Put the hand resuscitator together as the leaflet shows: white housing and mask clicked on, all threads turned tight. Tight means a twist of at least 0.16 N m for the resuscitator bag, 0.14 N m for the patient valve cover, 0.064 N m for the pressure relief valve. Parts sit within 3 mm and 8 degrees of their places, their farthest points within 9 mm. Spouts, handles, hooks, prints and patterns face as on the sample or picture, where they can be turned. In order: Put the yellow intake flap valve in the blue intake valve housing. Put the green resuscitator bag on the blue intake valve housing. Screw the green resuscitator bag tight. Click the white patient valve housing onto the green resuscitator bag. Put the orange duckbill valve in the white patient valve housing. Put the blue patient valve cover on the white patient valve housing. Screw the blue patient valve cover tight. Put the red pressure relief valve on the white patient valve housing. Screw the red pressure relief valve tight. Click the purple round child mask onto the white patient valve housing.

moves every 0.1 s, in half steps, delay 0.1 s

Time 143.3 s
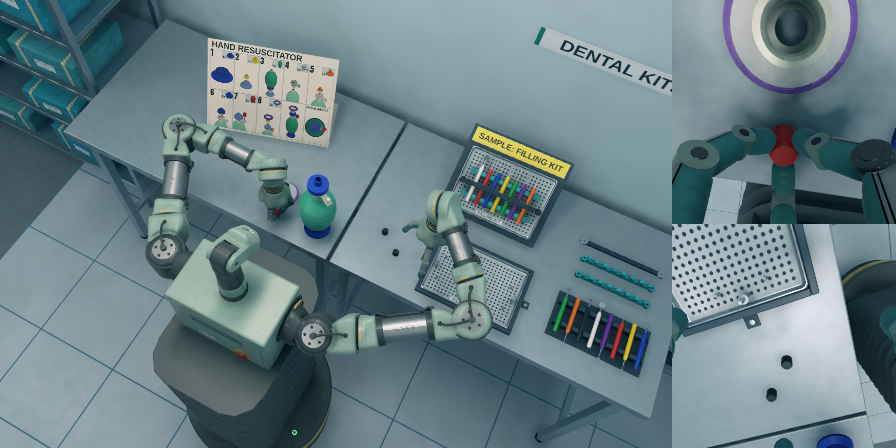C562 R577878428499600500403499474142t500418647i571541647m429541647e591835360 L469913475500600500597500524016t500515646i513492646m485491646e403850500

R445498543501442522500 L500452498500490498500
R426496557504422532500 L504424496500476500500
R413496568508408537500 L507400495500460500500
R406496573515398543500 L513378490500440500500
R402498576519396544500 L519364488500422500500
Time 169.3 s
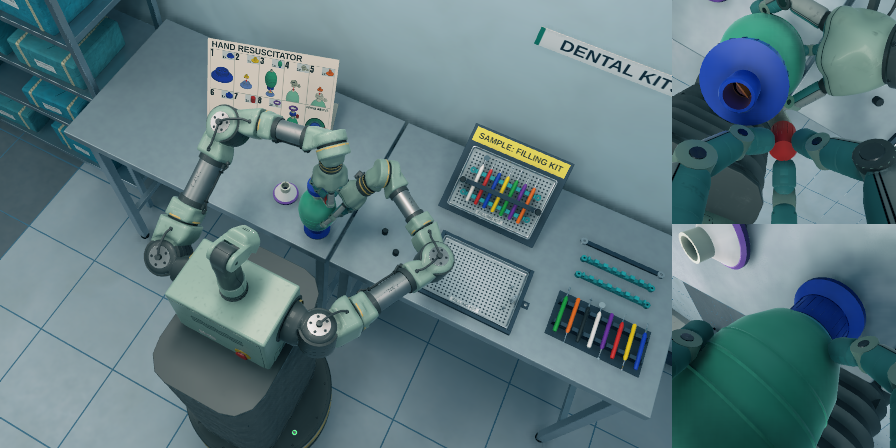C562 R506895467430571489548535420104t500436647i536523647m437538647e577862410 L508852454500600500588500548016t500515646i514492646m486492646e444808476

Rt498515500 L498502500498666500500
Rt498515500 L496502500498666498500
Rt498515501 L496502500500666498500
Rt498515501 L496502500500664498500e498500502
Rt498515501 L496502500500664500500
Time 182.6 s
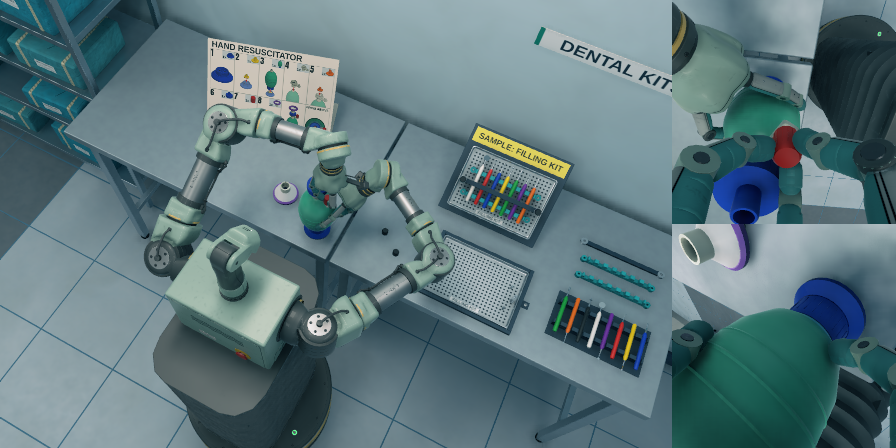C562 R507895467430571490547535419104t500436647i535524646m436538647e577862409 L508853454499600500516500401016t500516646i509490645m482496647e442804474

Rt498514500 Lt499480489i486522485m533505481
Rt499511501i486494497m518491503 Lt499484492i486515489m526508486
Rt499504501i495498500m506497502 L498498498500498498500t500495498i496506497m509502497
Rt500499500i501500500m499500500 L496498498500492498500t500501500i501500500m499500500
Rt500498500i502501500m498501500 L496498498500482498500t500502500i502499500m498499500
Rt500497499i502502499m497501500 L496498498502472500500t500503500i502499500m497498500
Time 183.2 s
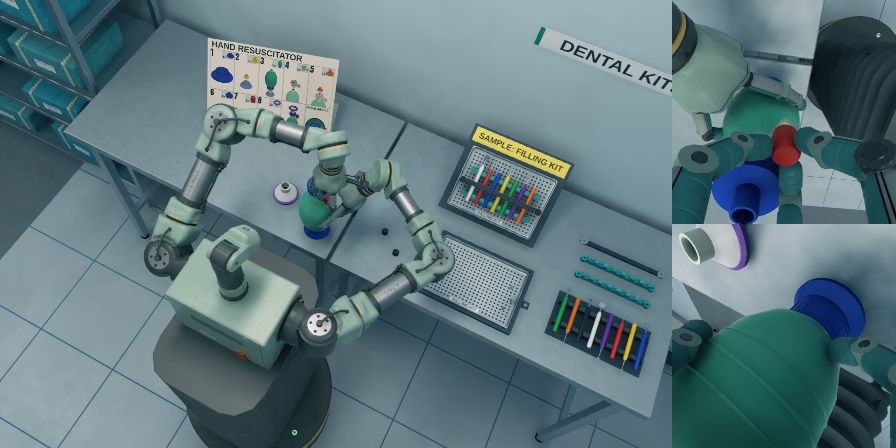C562 R507895467430571490548535419107t500435647i537524647m435540646e577862409 L508853454499600499518499402019t500518646i510488646m482496647e442804474

Rt500496500i503502500m496501501 L498490498502466500500i501500499
Rt500489499i518509500m496501500 L498478498500464500500
Rt500484499i532516500 L496456500500472500500t500499499
R500496498t500488500i529514500m499500500 L492436503500480500500
R504492500m499500500 L482424516500488500500t500499500i503500501m501498500
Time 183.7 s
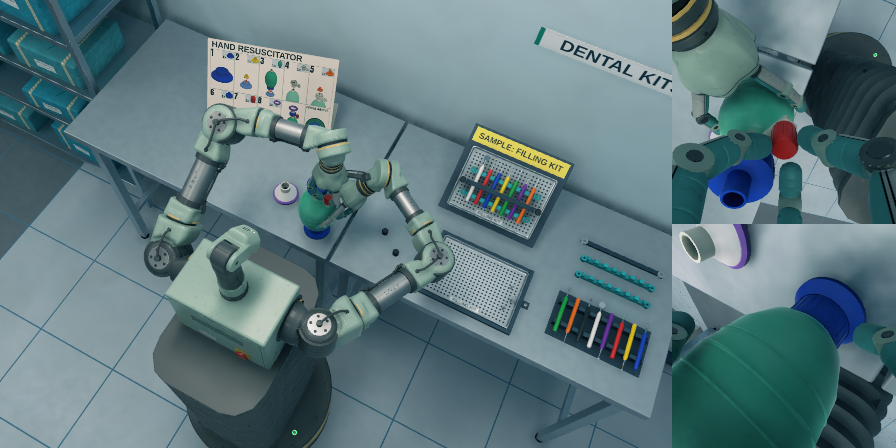C562 R506895467430571490548535420138t500420646i560536648m430541646e577862409 L508850454499600500538500407023t500519646i512488645m479494647e442803474

R510484501i506502499 L469422532500492500500t500505501i508499502m498495500
R521474504 L448438558500494500500t500514501i516495502m491490500
R533462504t500501500 L429456583i514495501m492492500
R547448507 L413476601500496500500m494494500
R559436507 L406492609500496500500
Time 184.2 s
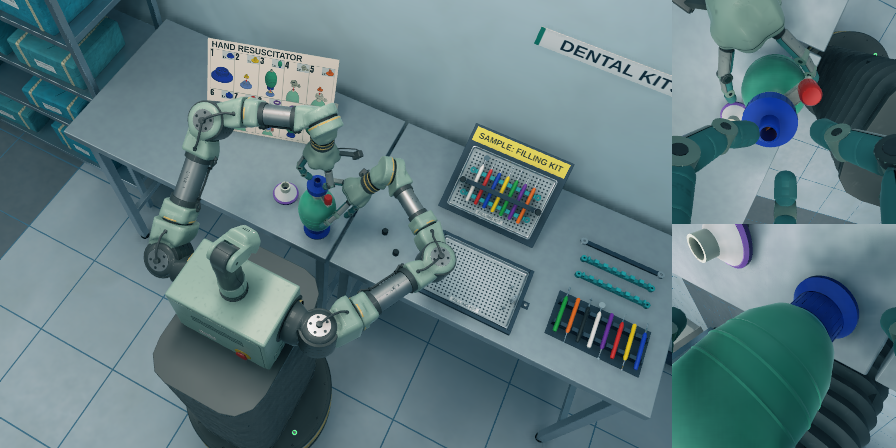C562 R510892467430571490548535420142t500418647i571541647m429541646e578860409 L501838463499600500542500409046t500531647i526484647m473485647e435796471

R571426502500502496500 L409512605500494500500i502500500
R580420493499504488500 L418534594
R587420472495510476500 L432566576500494500500e434554556
R591422453494514462500t500505500i497498500m504498500 L447594561e447570561
R595428431492520451500t500512500i490494500m511494500 L459620545502494500500e457584563
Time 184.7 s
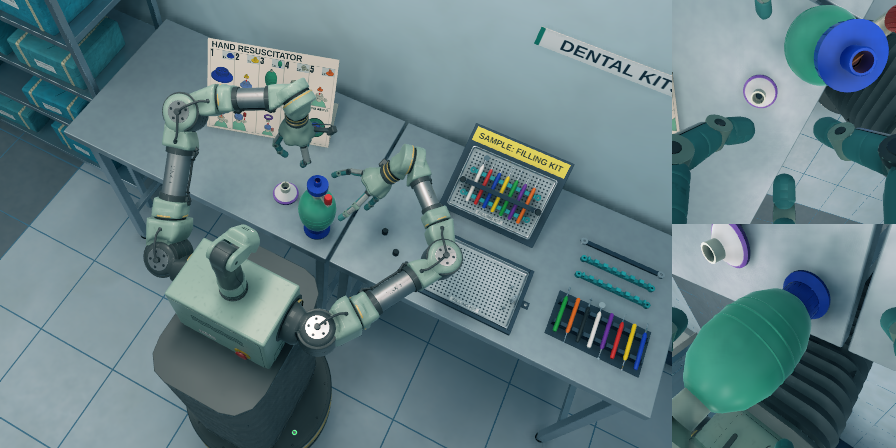C562 R525878466435575491548531418142t500418647i571541647m429541646e580849405 L485844482500600499545499411050t500533647i528484647m472484647e418799479

R597430416491526441500t500512500i490494500m510494500 L466634536e465590560
R598434408492530434500t500510500i491495500m509494500 L469642530500494500500
R600436404494532432500t500506500i491495500m509494500 L471646528500494500500
R598438406498534434500t500505500i491495500m510494500 L473646527
R592440411501532437500t500505500i492496500m504498500 L473646529500496500500
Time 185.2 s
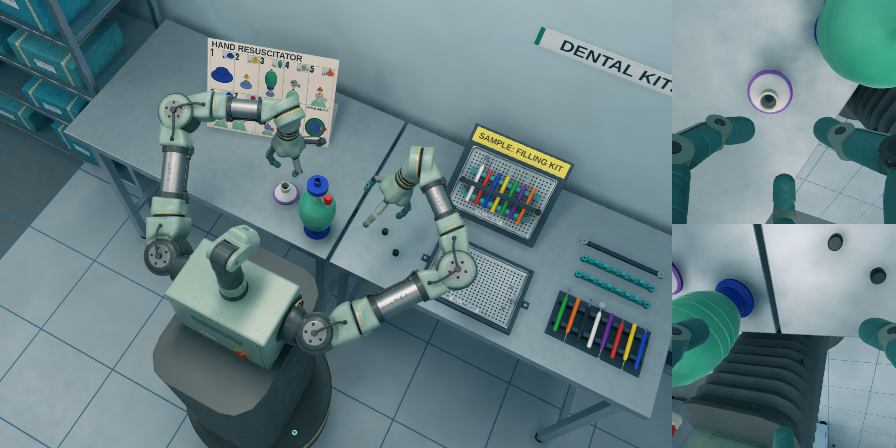C562 R545866451467594496540510409114t500434647i556533647m444532647e584831390 L479870489500600500549500413050t500533647i528484647m472484647e410815490

R580448422502528445500t500506500i497498500m504498500 L475636527500496500500
R563458436503522455500t500499500 L476622523500496500500
R541472457503516470500t500502501i491495500m511494500 L482594516
R523482475t500502500i499499500m501500500 L485566512
Rt500504500i497498500m503498500 L491536505
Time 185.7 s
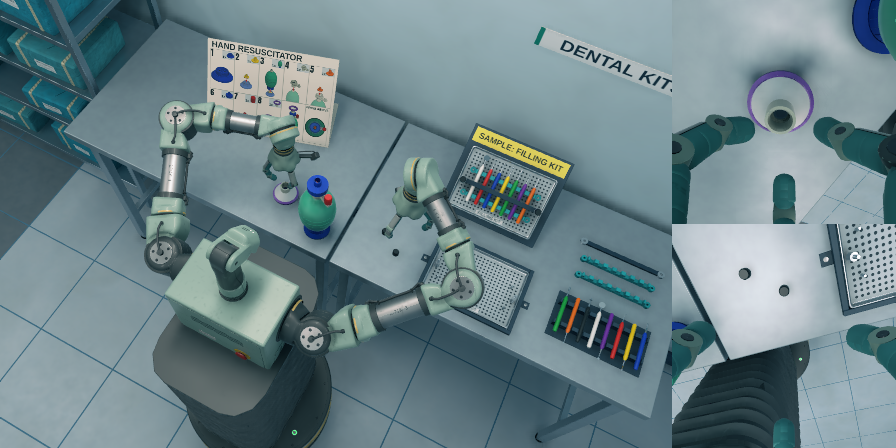C562 R560858438498600500526501403098t500438647i548528647m453527647e584820375 L475894494499600499551500414050t500533647i528484647m472484647e406831497

R501496494500502496500t500503499i503502499m496502499
hold
Rm497502500 L498500498
R498496498
hold
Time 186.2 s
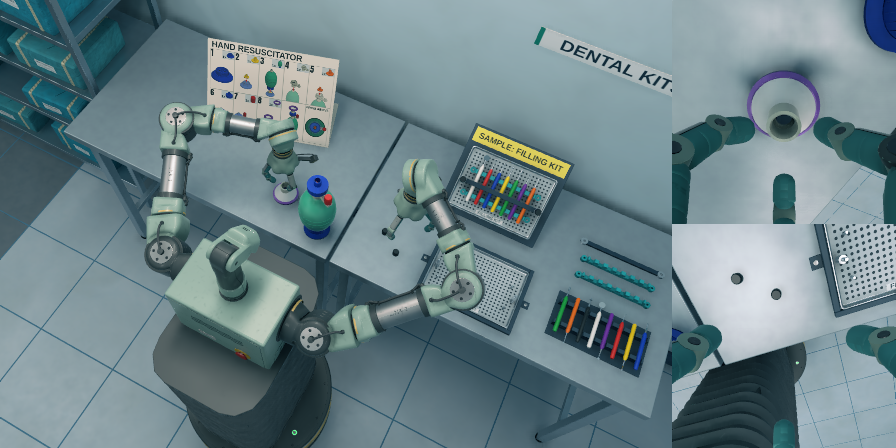C562 R561858437500600500525500403099t500442646i550529646m450529647e584819373 L475897494499600499551500414050t500533647i528484647m472484647e405834497

hold
L498504500
L500514500502498498500
L500530500
L500542500
L498546500
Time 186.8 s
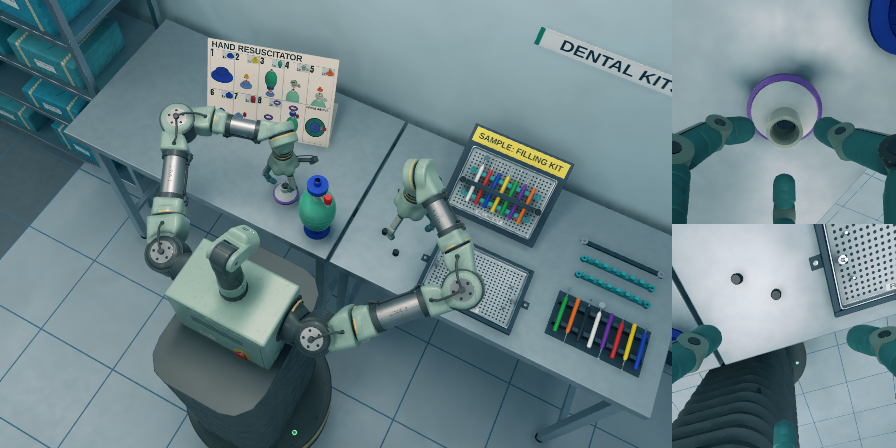C562 R561858437500600500525500403100t500442646i550529646m450529647e584818374 L475900495500600500551500414050t500533647i528484647m472484647e405835498

L498542498
L498530498
L498520498
hold
hold
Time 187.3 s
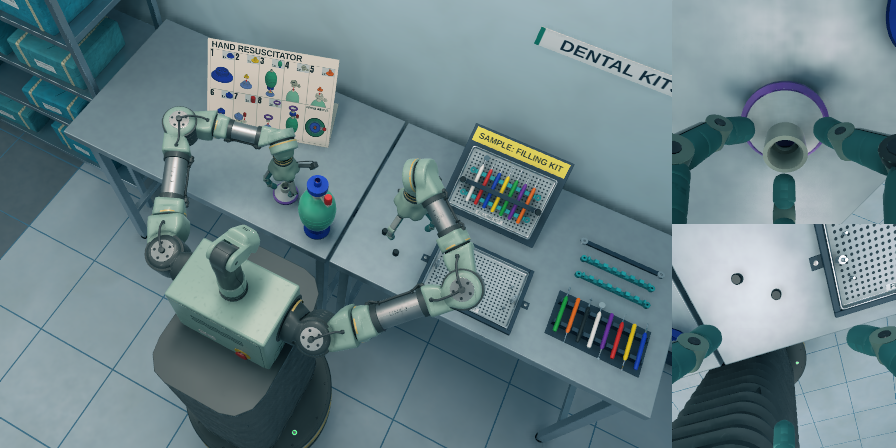C562 R561858437500600500525500403100t500442646i550529646m450529647e584818374 L475907495500600500551500414050t500533647i528484647m472484647e405840499

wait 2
Lt500496500i496502500m504502500
Lt500495500m505503500
Lt500495500i495503500
Lt500495500i495503500m505503500
Lt500495500i495503500m505503500
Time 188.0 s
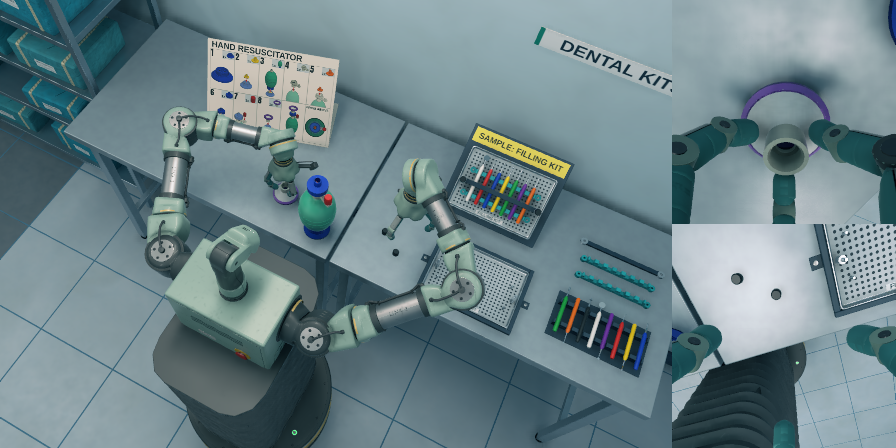C562 R561858437500600500525500403100t500442646i550529646m450529647e584818374 L475907495500600500551500414041t500528647i525486647m475486647e405841499

Lt500495500i495503500m505503500
Lt500495500i495503500m505503500
Lt500495500i495503500m505503500
Lt500499499i499501499m502501499
Lt500489495i487508493m514508493
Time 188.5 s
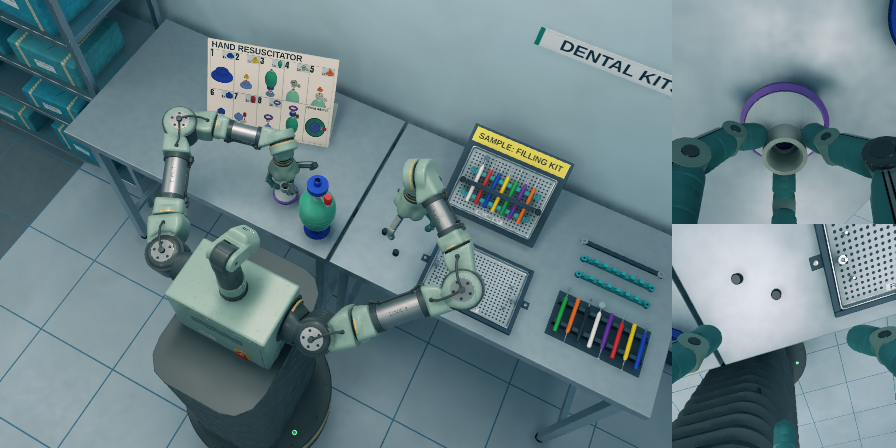C562 R561858437500600500525500403100t500442646i550529646m450529647e584818374 L475907495500600500551500414029t500523647i519489647m480489648e405841499

Lt500480490i475514484m525515484
Lt500473485i468518477m532519476
hold
R492494501502498504500 L498494498t500475486i471518479m532517477
R484490504505494509500 L498488498
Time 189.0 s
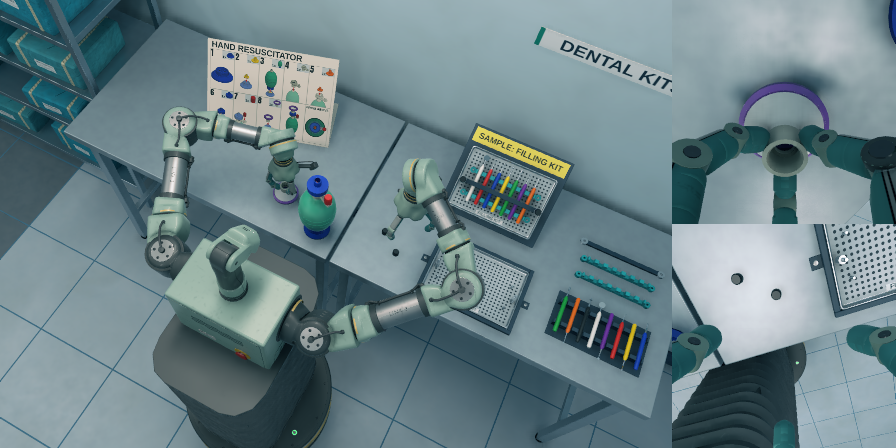C562 R561858437500600500525500403100t500442646i550529646m450529647e584818374 L475907495500600500551500414025t500521646i517489646m482490646e405841499

R471484511510490521500 L498472498500500498500
R458476517518484532500 L498456498497500494500
R444470525525480541500 L500432496492500485500
R435464528532476549500 L499414494487500473500
R427460531536476552500 L499398490480500462500
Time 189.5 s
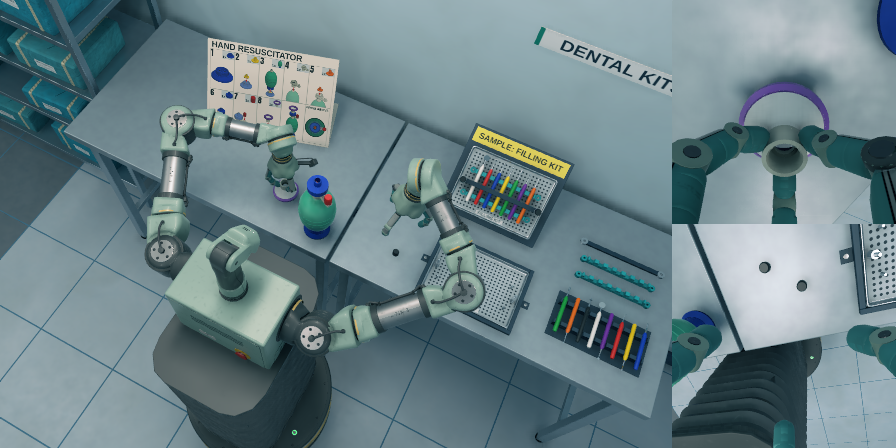C562 R555855440486599507531511406100t500442646i550529646m450529647e585822374 L475902495503600499551498414025t500520646i517490646m482490646e403838498

R423460533540476554500 L497390490474500451500
R423460533542476553500 L499386488472500445500
R423460533544476553500 L499386488469500441500
R423460533546478553500 L499386488469500439500
R423460533546480551500 L499386488467500439500
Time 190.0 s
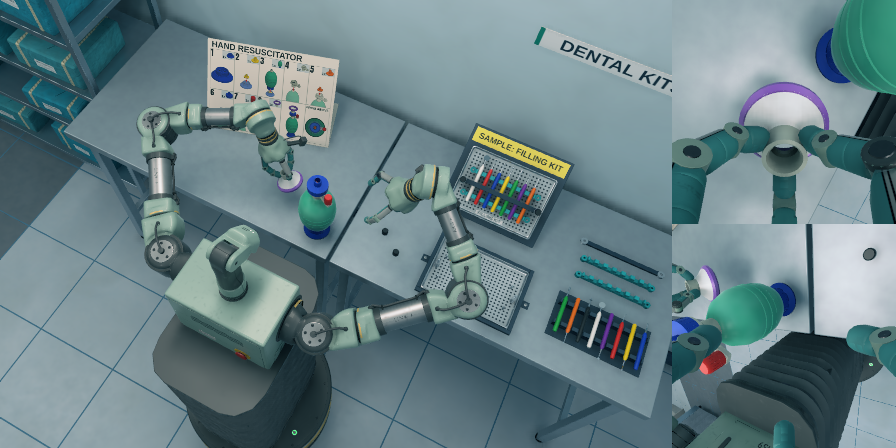C562 R540848447452584526536546419100t500442646i550529646m450529647e589832374 L476882492532593484546470417025t500520646i517490646m482490646e388839497

R423462533548482551500e511566507 L499386490467500439500
R421462533550482549500e509568509 L501388488467500439500
R421462533552484550500e507574511 L502390486469500439500
R421462533552486548500e504580520 L504392481469500439500
R421462533554490548500e501582526 L509396473469500439500
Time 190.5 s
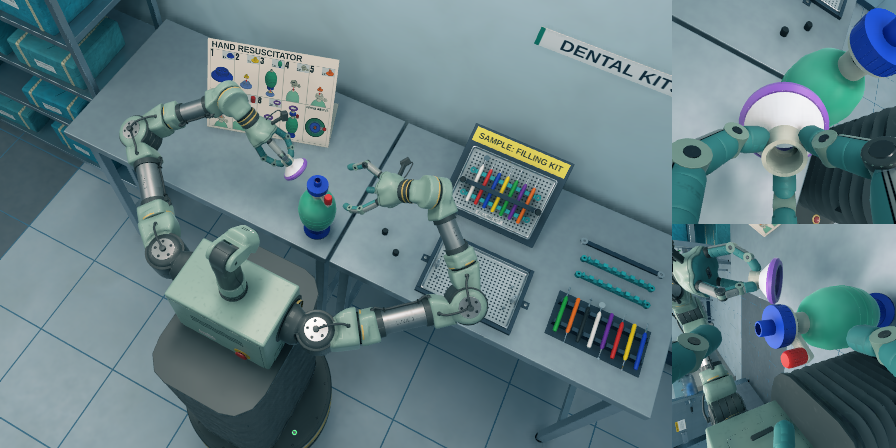C562 R525840454425553539524578442100t500442646i550529646m450529647e591845375 L478861490565568466528438427025t500520646i517490646m482490646e376847495

R423464533554492548500e496586533 L516402462467500439500e483540496
R429466530549494545500e495562527 L522408449467500439500e492566497
R439470527545496539500e487580542 L527414440467500441500
R454476519534498530500 L527424438469498443500
R467482514525500521500 L525432441472500449500
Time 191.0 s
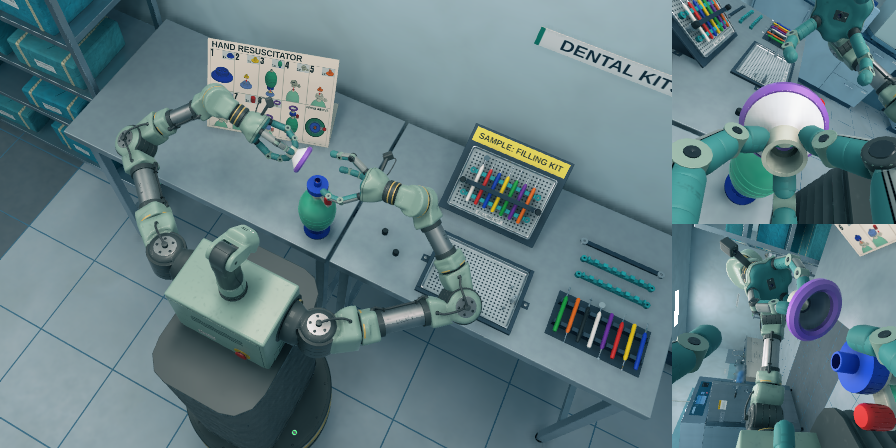C562 R510833461412513545501596473100t500442646i550529646m450529647e591858379 L482841482585530456499419442025t500520646i517490646m482490646e372857494

L521448453479500460500
L514462464485500472500
L508476479
L503488488495500491500
hold
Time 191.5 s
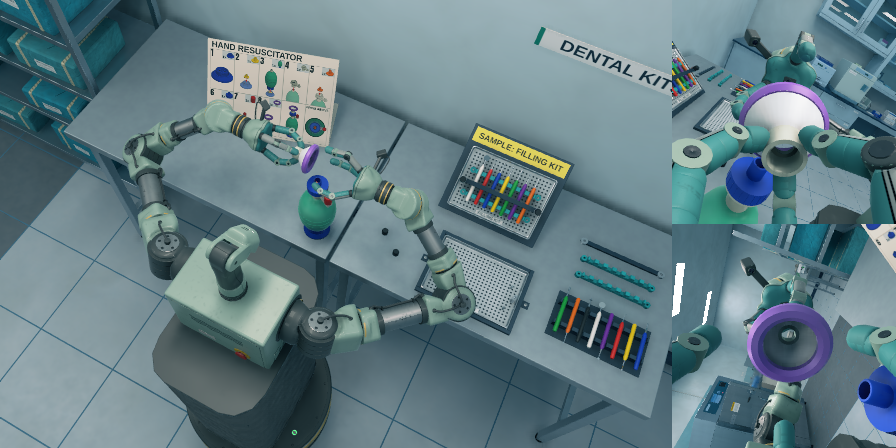C562 R507830463411500546491598483100t500442646i550529646m450529647e589866383 L486831474589502454478414453025t500520646i517490646m482490646e374866494

hold
hold
hold
Li472519479m532517477
hold
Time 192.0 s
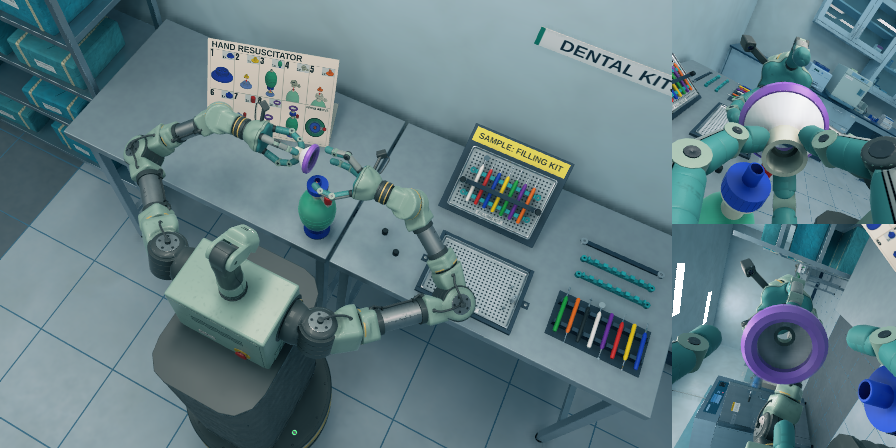C562 R506830463411500546491598483100t500442646i550529646m450529647e589866383 L486830474589499454476415454025t500520646i517490646m482490646e374867494

R500498496 L502498496
hold
hold
L502498496
hold
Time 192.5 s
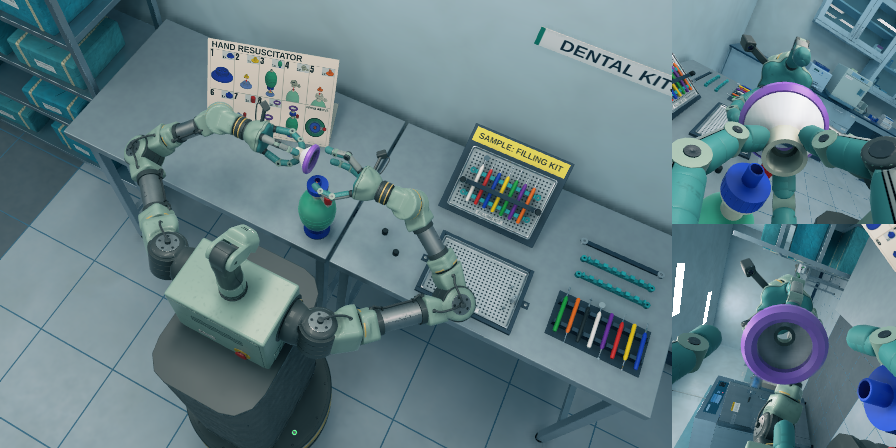C562 R507830463411500546491598483100t500442646i550529646m450529647e589866383 L486830473589500454476414454025t500520646i517490646m482490646e375867494

hold
hold
R492498503
R485498506
R471500513500498500500
R460500519
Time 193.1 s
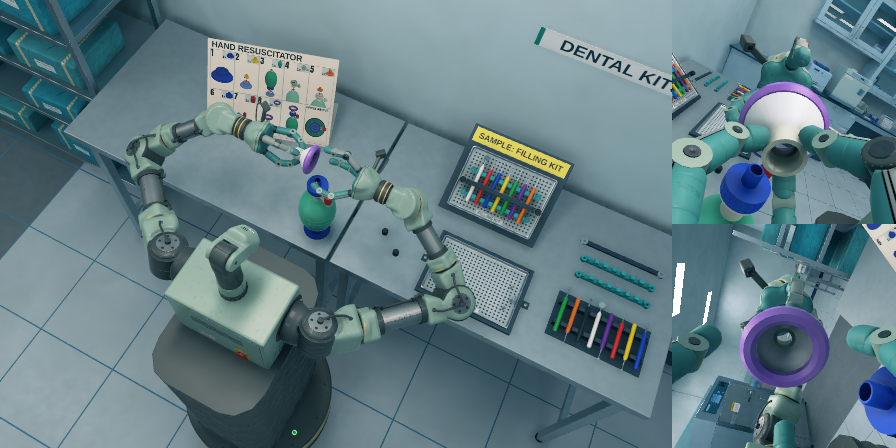C562 R506830463411500546491598483100t500442646i550529646m450529647e589866384 L487830473589500454476415454025t500520646i517490646m482490646e375867494

R456500521
R460498519
R469498514
R479498506
hold
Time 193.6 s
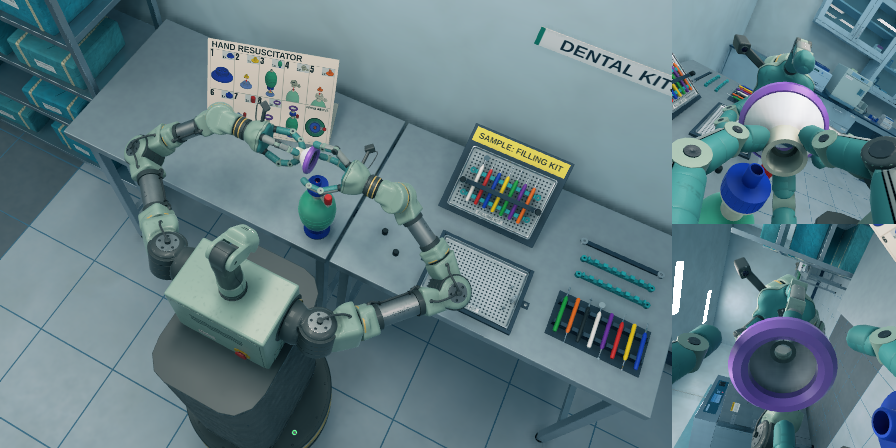C562 R499831467411500545492598483100t500442646i550529646m450529647e587864390 L486830473589500454476415454025t500520646i517490646m482490646e375867494

hold
R498496498
Rt500505500i496497500m503498500
Rt500506500i495497500m504497500
hold
Rt500502500i495497500m504498500
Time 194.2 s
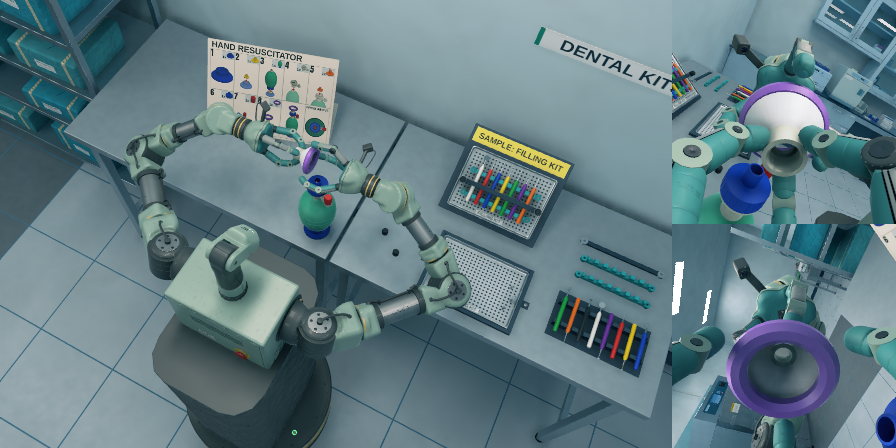C562 R498831468411500545492598483094t500446646i547527646m452528647e587864391 L487830473589500454476415454025t500520646i517490646m482490646e375867494

Ri495497500m504498500
Rt500501500m504498500
Rt500505500i496497500m504498500
Ri496497500m504497500
Rt500505500i496498500m504497500
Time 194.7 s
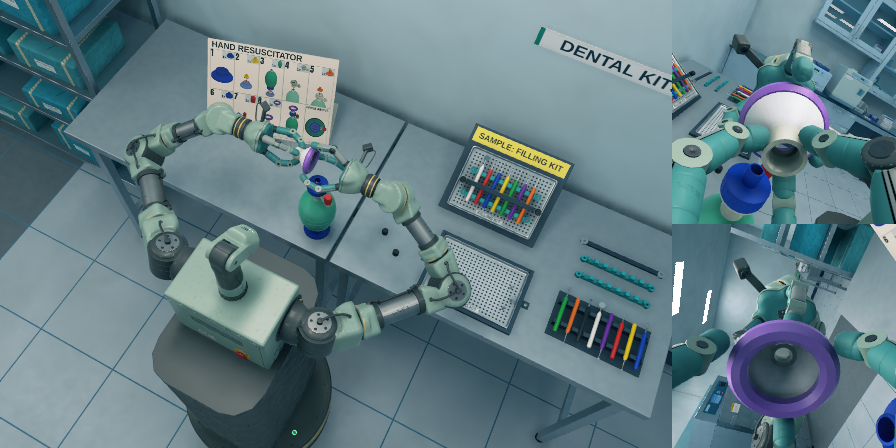C562 R498831468411500545492598483083t500449646i541524646m457525647e587864391 L487830473589500454476415454025t500520646i517490646m482490646e375867494

Rt500505500i500501500m501500500
Rt500515498i481490496m519490496
Rt500530492i463479486m537479486
Rt500541484i451471472m549471472
Rm548472473
hold
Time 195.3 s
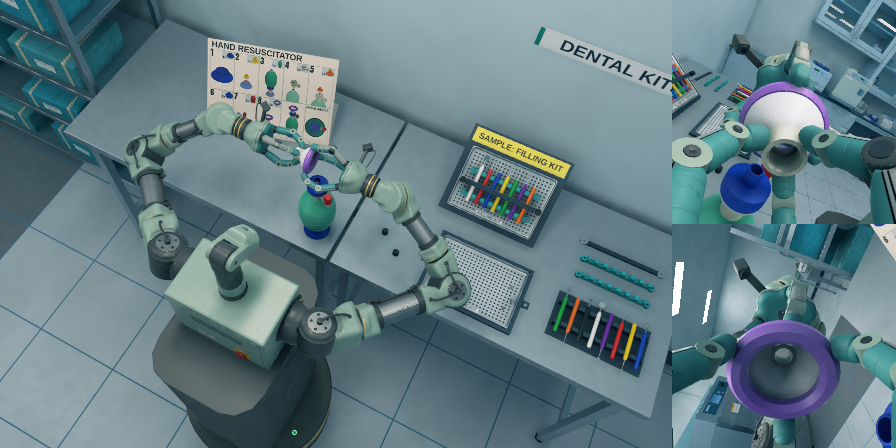C562 R498831468411500545491598483074t500455646i538522646m460523646e586864391 L487831473589500454476415454025t500520646i518490646m483489646e375867494

Rt500539485
hold
Li470517479m531518477
hold
Lt500481491i477514486m525514485
Lt500493497i492505496m509505496
Lt500501500i501500500m499500500
Lt500502500i502499500m498499500
Lt500503500i502499500m498499500
Lt500504500i503499500m497498500
Lt500507500i506497500m494497500
Lt500505500i505497500
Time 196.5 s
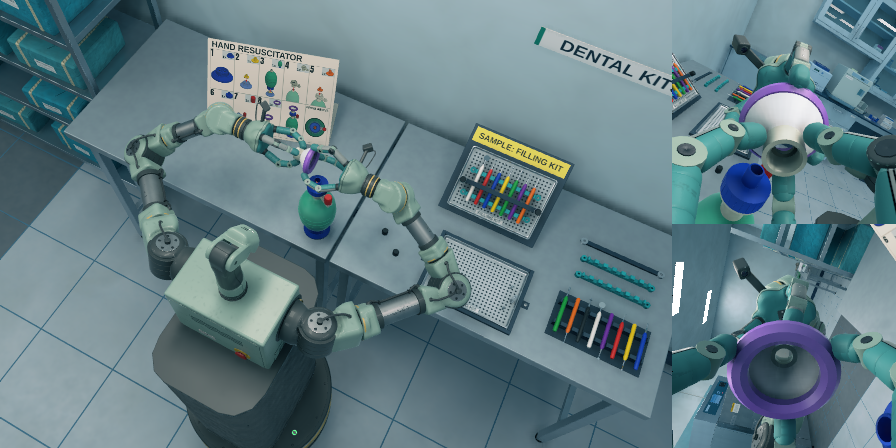C562 R498831468411500545492598483074t500456646i538522646m461524646e587864391 L486830473589500454476415454034t500525646i521488646m479487647e375867494

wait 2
Li501499500
hold
L498498498
L494498499
R500498496 L486498504
R503498492500500498500 L471498511
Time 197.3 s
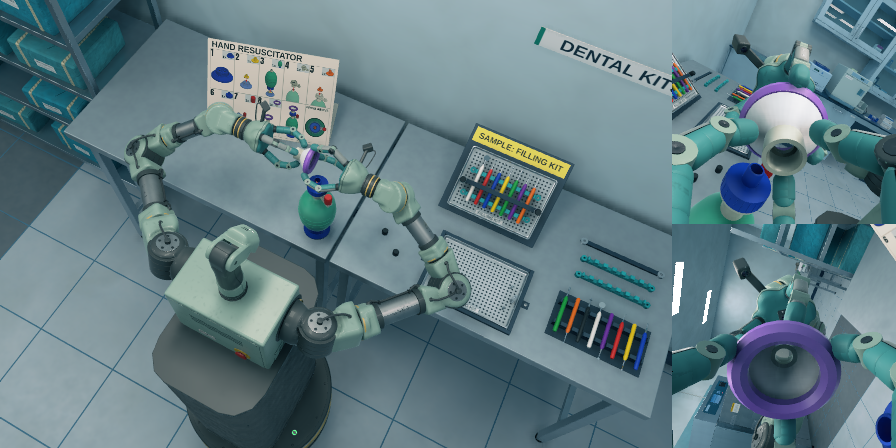C562 R498831468411500545492598483074t500456646i538522646m461524646e587864391 L486830473589500454476415454044t500529646i526485646m474485647e375867494

R504498485497500494500 L456498519
R508496479490500487500 L446496524
R505494475484500480500 L444496525
R503492477474500467500 L456496517
R500492480467502458500 L469498512
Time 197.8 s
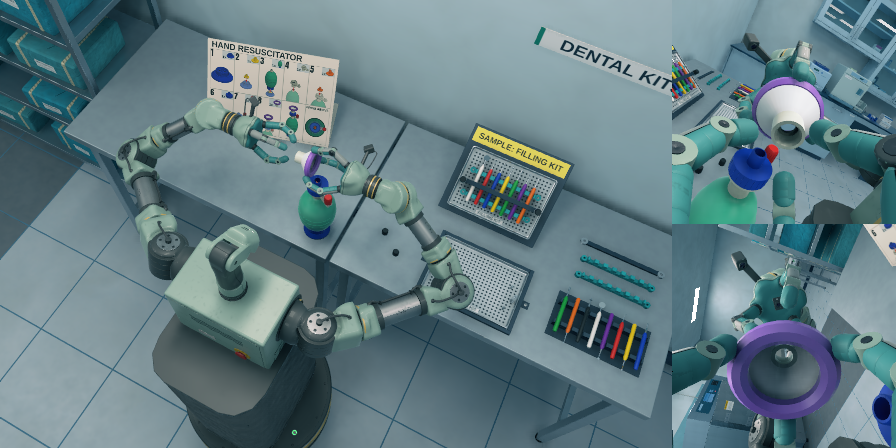C562 R499831465411509545498598478074t500456646i538522646m461524646e588860389 L478830478589500454476414454044t500529646i526485646m474485647e369869491

R498490484460504450500
R497490488458506447500
R495490491458506447500
R495490491457508445500
R495490491459508444500
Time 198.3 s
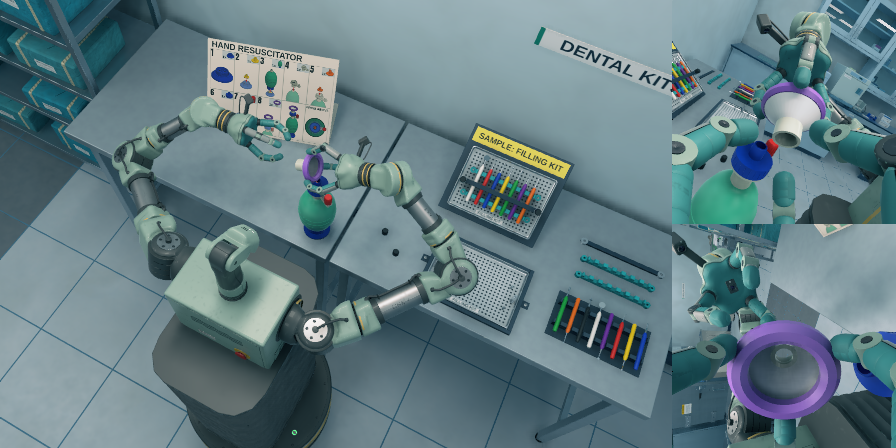C562 R499831463421547539527584454074t500456646i538522646m461524646e585838391 L475831479589500454476415454044t500529646i526485646m474485647e366869490

R493490491459510442500
R493492491461512442500
R493492491461512442500
R493492491461514442500
R493492491463514442500
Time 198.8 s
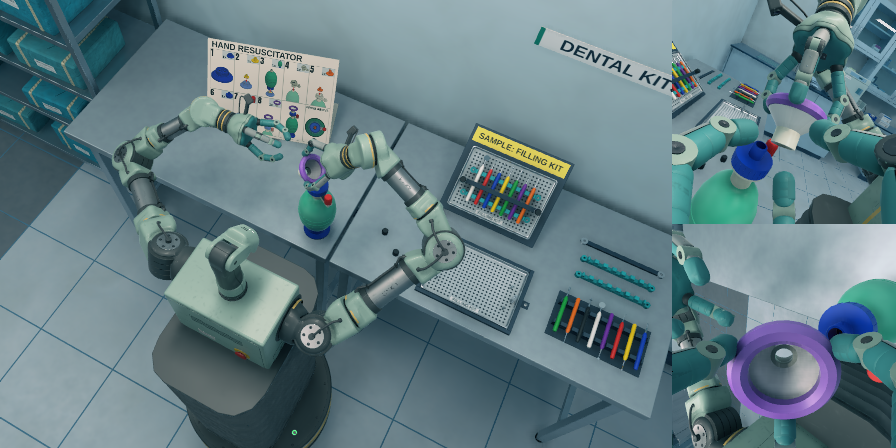C562 R498831461448581526550554433074t500456646i538522646m461524646e573814397 L475831479589499454476415454044t500529646i526485646m474485647e366869490

R491494491463514442500
R491496491465514442500
R491496491470512445500
R493496491474512449500
R495496493479510460500
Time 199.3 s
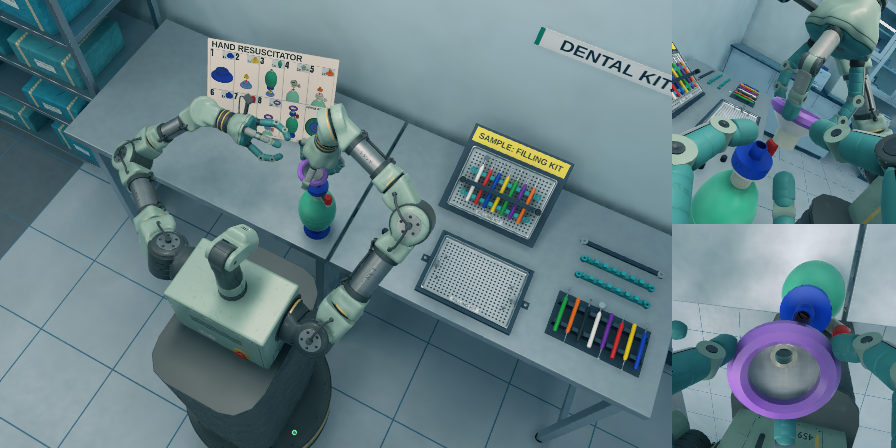C562 R498831460484598508557516419074t500456646i538522646m461524646e553795403 L475831479589499454476415454044t500529646i526485646m474485647e366869490

R497496492485508472500
hold
hold
hold
hold
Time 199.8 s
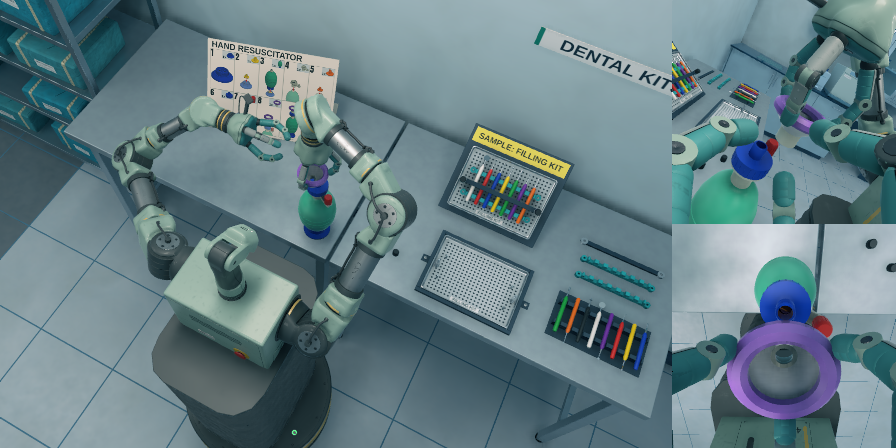C562 R497831459500600500555500416074t500456646i538522646m461524646e541788405 L475831479589499454476415454044t500529646i526485646m474485647e367869490

Ri452473472m547472474
hold
hold
hold
R504498496
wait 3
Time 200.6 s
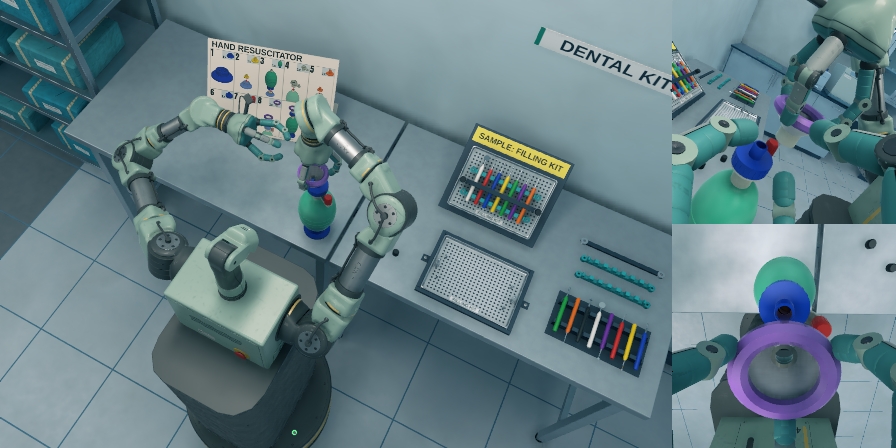C562 R498831459500600500555500416074t500456646i538523646m461524646e541787405 L475831479589499454476415454044t500529646i526485646m474485647e366869490

hold
R507502505
R510506513502500498500
R515512526
R518516532
R515522526
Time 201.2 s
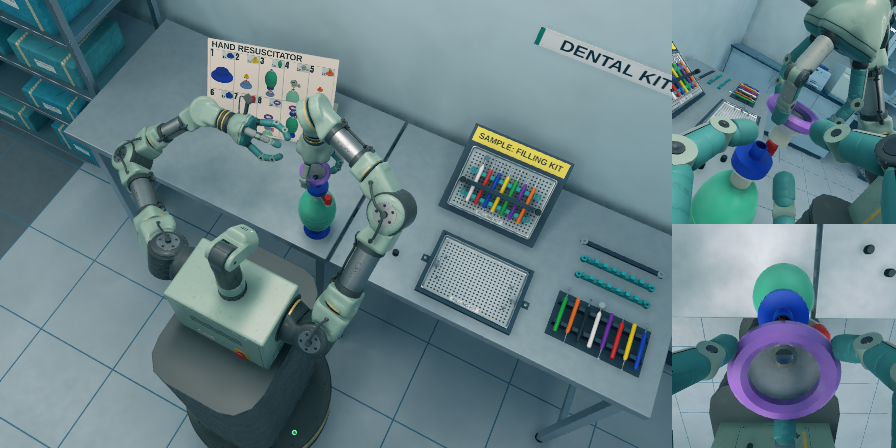C562 R499832461500600500555500416074t500456646i538523646m461524646e541788406 L475831479589499454476415454044t500529646i526485646m474485647e366869490

R510524515
R505526506
R504528500
R502530496
R502528496
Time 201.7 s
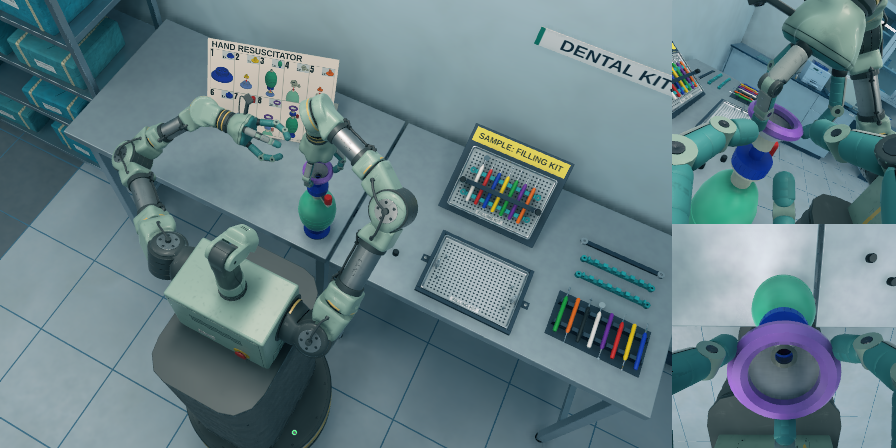C562 R501837465501600500555500416074t500456646i538523646m461524646e542791409 L475831479589499454476415454044t500529646i526485646m474485647e366869490

R502524496
R502518496
hold
hold
hold
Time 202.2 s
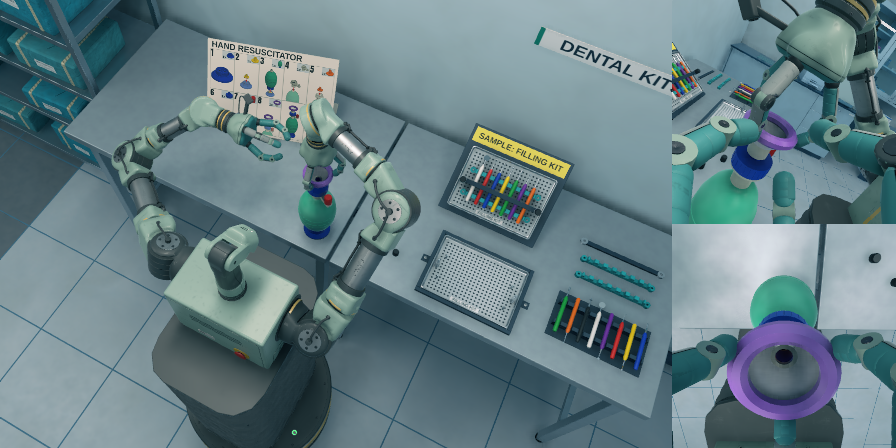C562 R501841465501600501555500416074t500456646i538523646m461524646e544793410 L475831479589499454476415454044t500529646i526485646m474485647e366869490

R502506498
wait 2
R502512498
R502516498
R502526496
R502534496e507514507
R502542498i453472473
R502546498
hold
